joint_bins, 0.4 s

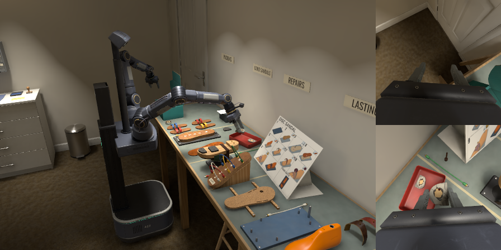R joints 31 45 29 61 114 -58 56, 646 -485 962, 34 -36 -87, -73 -68 0, 47. L joints 39 -2 -4 107 148 -34 27, 337 565 1020, 30 40 -87, 81 -59 0, 65. Torso joints 489. Base. Camera -237 -1995 1759, 30 87 -40, 94 -34 -4

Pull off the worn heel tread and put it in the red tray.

122 149 133 125 120 147 103 85 128 128 128 128 128 128 128 151 128 128 128 128
